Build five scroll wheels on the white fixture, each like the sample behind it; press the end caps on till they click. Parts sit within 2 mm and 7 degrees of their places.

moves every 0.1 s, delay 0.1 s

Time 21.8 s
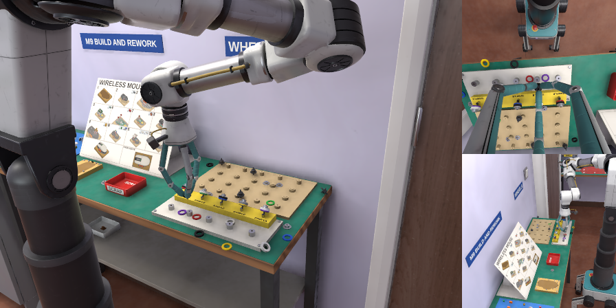C524 R467614460501600502459499591009t500489699i508505699m489506699e540515414

R500506499
hold
hold
hold
R498505500500500501500
R499510500500500503500
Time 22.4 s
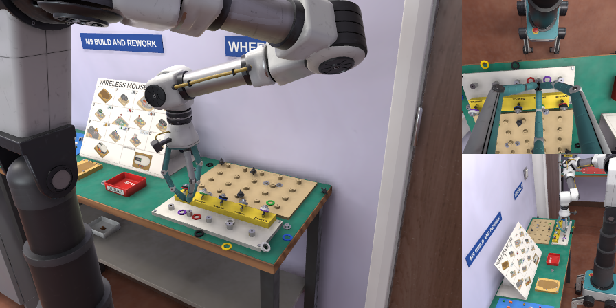C524 R467616460500600500459500591009t500489699i508505699m489506699e541516413

R499513500500500503500
R499512500
R498510500
R498508500
R498506499
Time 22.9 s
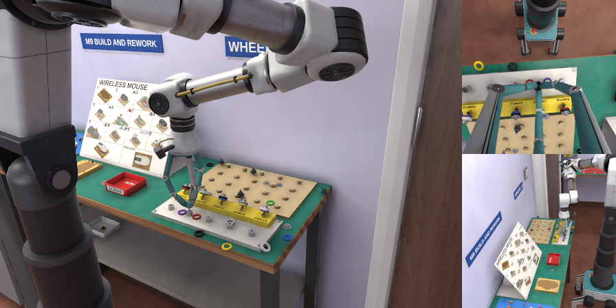C524 R467621460497600500459499591009t500489699i508505699m489506699e541519411

R499505499
R499504500
R499504500t500507498i491495496m511494496
Rt500502499i497498499m504498499
Rt500499500i501500500m499500500
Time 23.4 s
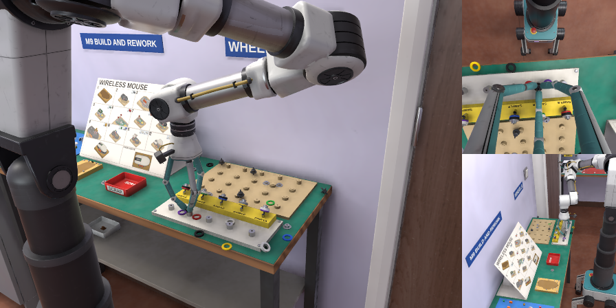C524 R467623460496600500459498591009t500489699i508505699m489506699e540520411

Rt500499500i501501500m499501500
Rt500498500i501501500m498501500
Rt500498500i502501500m498501500
Rt500497500m498501500
Rt500499500i504502500
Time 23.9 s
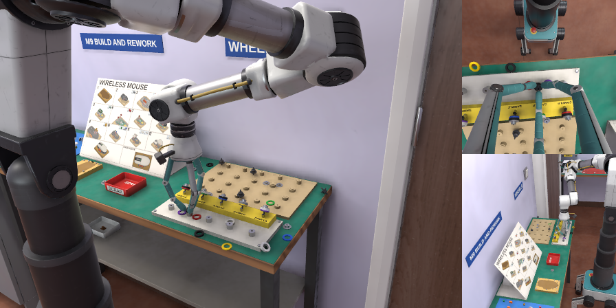C524 R467624460497600500458498591014t500486699i510506700m487507699e540521411

Rt500499501
hold
Rt500499500
Rt500499500
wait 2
R501488501500499500500t500496500i504502500m496503500
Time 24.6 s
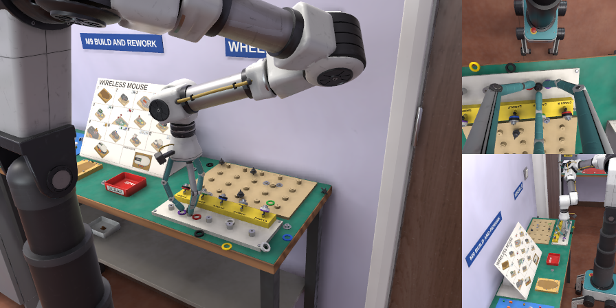C524 R467624460497600500459498591020t500483700i514508700m486508699e540521411

R504478503500497500500
R516472511500492500500m497502500e510472498
R529473519500487499500t500499500e512466497
R541478527500484498500e512465496
R547484530500483498500e510469495
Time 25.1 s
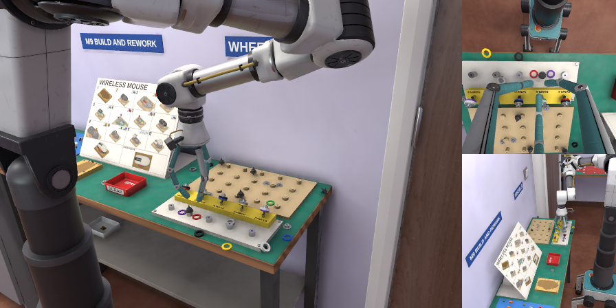C524 R474615464497600500449498586028t500479700i518510700m482510700e543513410

R549489532501482498500e508473495
R549494532501482498500
R546500530500483498500
R539505526500484498500
R526510518500489499500
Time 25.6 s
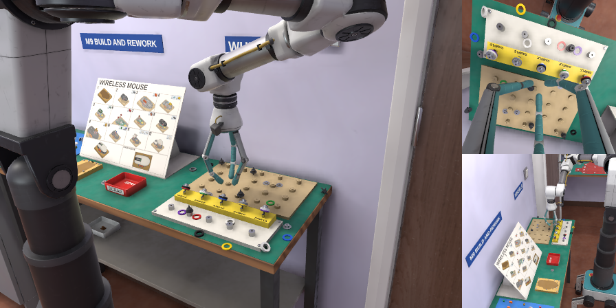C524 R496612476499600500429500570028t500479700i518510700m482510700e546502409

R514513509500494499500
R505512503
R500509501
R499505500
R498502500
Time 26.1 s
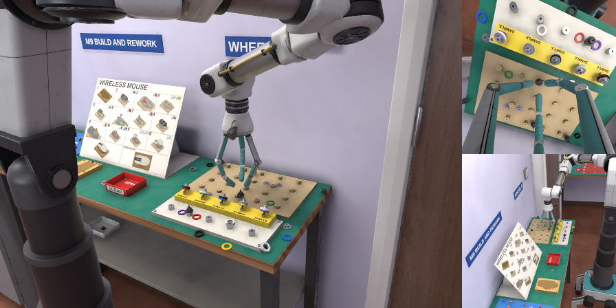C524 R501617480500600499424500565028t500479700i518510700m482510700e545504410

hold
hold
R499505500
R499512500501500500500
R499516499
R499516499
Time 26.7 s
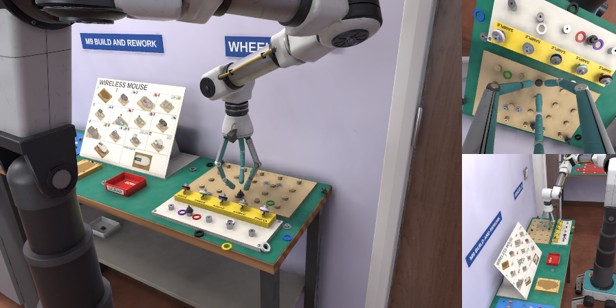C524 R501620480500600500424500565028t500479700i518510700m482510700e544505411

R499512499
R498509500
hold
hold
hold
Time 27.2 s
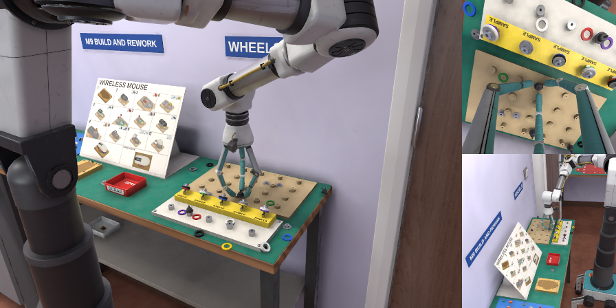C524 R501625480500600500424500565028t500479700i518510700m482510700e544509411

Rt500503500i497499500m502499500
Rt500505500i495497500m504498500
Rt500505500
Rt500505500i495497500m504497500
Rt500505500i495497500m504497500
Rt500505500i495497500m504497500
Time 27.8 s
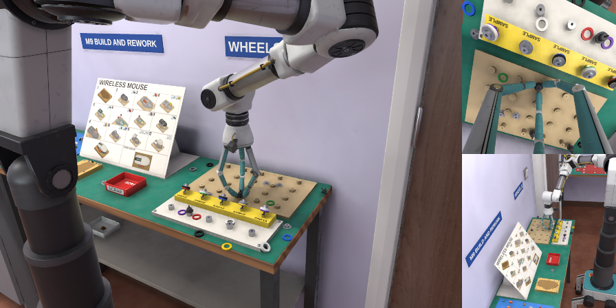C524 R501625480500600500424500565018t500485700i513507700m486508700e544509411

Rt500501500i499500500m505498500
Rt500502499i497498499m502499499
Rt500506498i492496497m507496497
Rt500511496i487493494m512493494
Rt500508497i490495496m509494496
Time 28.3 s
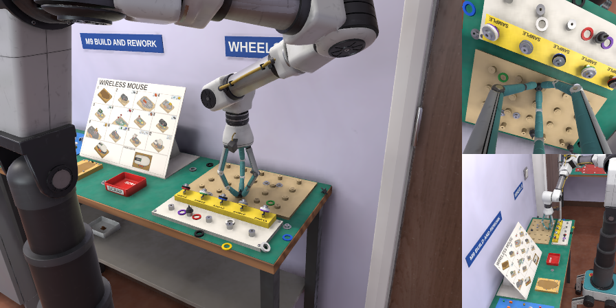C524 R501625480500600500424500565011t500488699i510505700m489506699e544509411

hold
Rm510494497
Ri490495496m510494496
Rt500508497i490494496
hold
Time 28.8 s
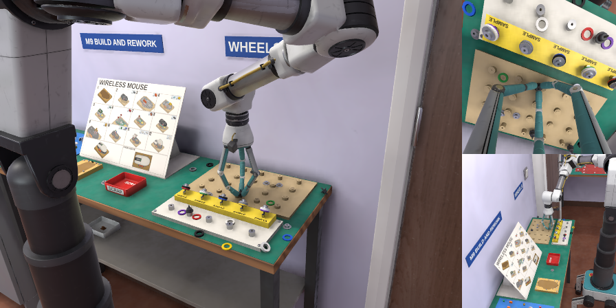C524 R501625480500600500424500565009t500489699i509505699m489506699e544509411

Rm511493496
R499494499i489494496
R498485499t500509497e503489499
R495474493m512493495
R488466484
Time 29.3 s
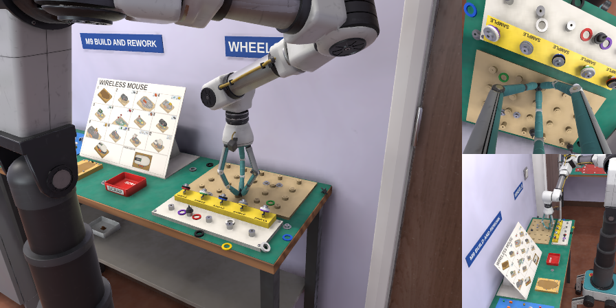C524 R501624480500600500424500565009t500489699i508505699m489506699e544508411

R480465472i488493495m513492495
R473469462
R468477456
R466486452t500510497m514492494e507498483
R467495453i487492495e504505486
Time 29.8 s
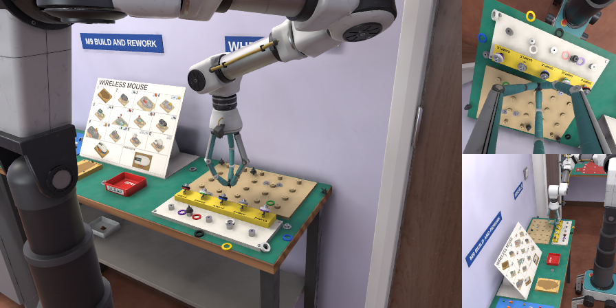C524 R493611468500600501424500565009t500489699i508505699m489506699e548502404

R470504458
R477511467
R485515480
R492514490499500500500
R496512497
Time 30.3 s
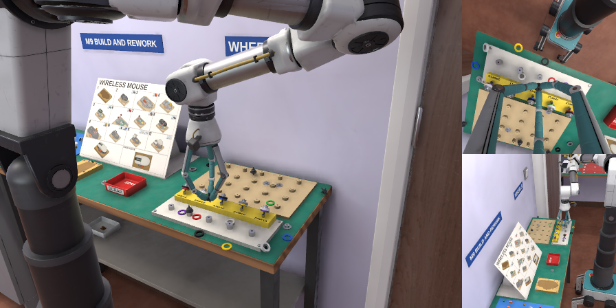C524 R481612452500600501424500565009t500489699i508505699m489506699e548507400

R498507499
R499503500
hold
hold
R498505500500500501500
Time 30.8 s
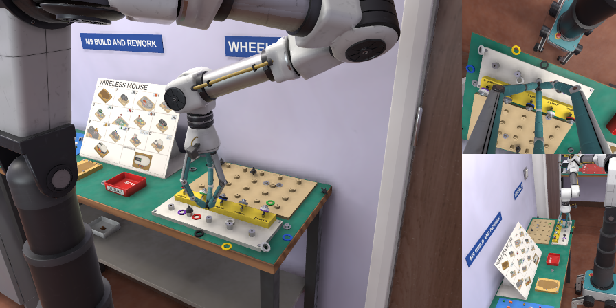C524 R481616451500600500424500565009t500489699i508505699m489506699e547509401

R498510500499500503500
R499513500
R499512500
R499510500
R498508500
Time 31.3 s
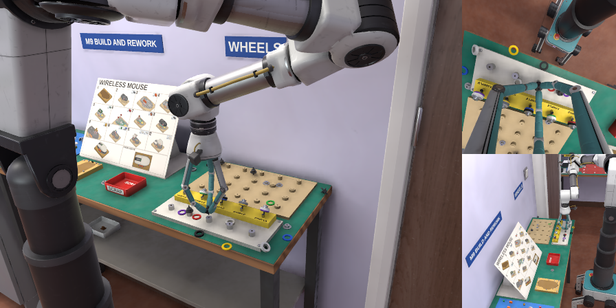C524 R480620452497600499424499565009t500489699i508505699m489506699e547511400

R499507500
R499506499
R499504500
R499503500t500507498i490495496m510493496
Rt500502500i497498499m504498499
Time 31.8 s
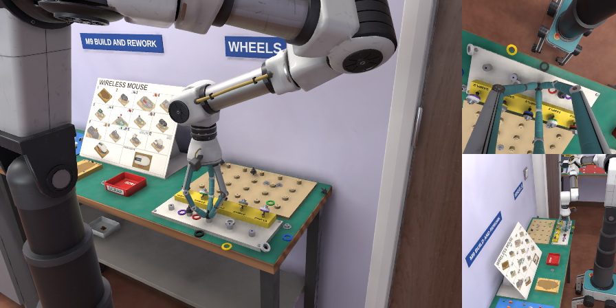C524 R481623451497600499424499565009t500489699i508505699m489506699e547513400

Rt500499500i501500500m500501500
Ri501501500m499501500
Rt500498500i501501500m498501500
Rt500498500i502501500m498501500
Rt500497500i502501500m498501500
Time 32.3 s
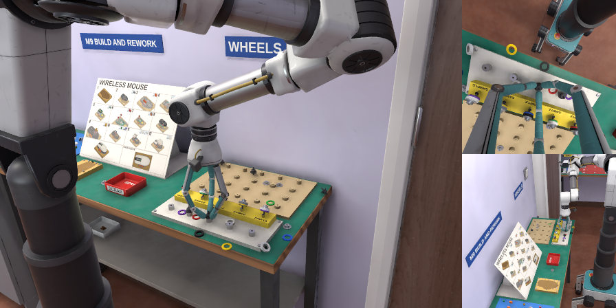C524 R481624452497600499424499565013t500487699i510506700m487507699e547513400

Rt500499500i504502500
Rt500499500
Rt500499500
hold
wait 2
R499486500t500495500i504502500m496503500
